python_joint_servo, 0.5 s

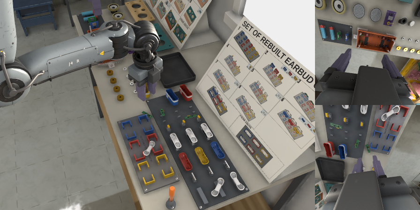R joints -20 5 -21 106 28 -85 60, 289 -171 873, 0 0 -100, -92 -39 0, 32. L joints -33 -1 2 126 11 -93 -13, 240 270 945, 0 0 -100, 0 -100 0, 94. Torso joints 626. Base. Camera 87 -785 1552, 24 61 -75, 93 -36 0
right.servo_j([-0.351, 0.090, -0.360, 1.855, 0.485, -1.485, 1.052])
right.gripper.move(0.032)
left.servo_j([-0.582, -0.010, 0.032, 2.200, 0.189, -1.618, -0.222])
left.gripper.move(0.094)
torso.move(0.626)
base.move(0.000, 0.000, 0.000)

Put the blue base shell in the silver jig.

right.servo_j([-0.351, 0.037, -0.315, 1.773, 0.461, -1.410, 1.028])
